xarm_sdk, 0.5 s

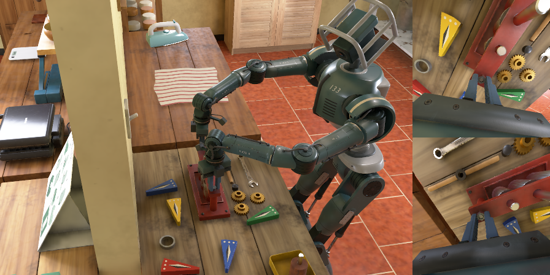R 611 -36 141, 0 0 -100, 15 99 0, 16. L 610 215 138, 0 1 -100, -96 -28 0, 16. Base. Camera 875 1459 1269, -15 -80 -58, -98 18 1
right.set_servo_cartesian([611.4, -36.1, 140.5, -180.0, 0.1, 171.1])
right.set_gripper_position(125)
left.set_servo_cartesian([609.7, 215.4, 138.0, -179.8, 0.6, -73.8])
left.set_gripper_position(126)
base.move(0.0, 0.0, 0.0)

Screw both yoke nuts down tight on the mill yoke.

right.set_servo_cartesian([610.8, -35.3, 140.5, -180.2, 0.2, 143.2])
right.set_gripper_position(0)
left.set_servo_cartesian([608.7, 215.4, 138.0, -179.9, 0.7, -102.2])
left.set_gripper_position(1)
base.move(0.1, 0.0, 0.0)
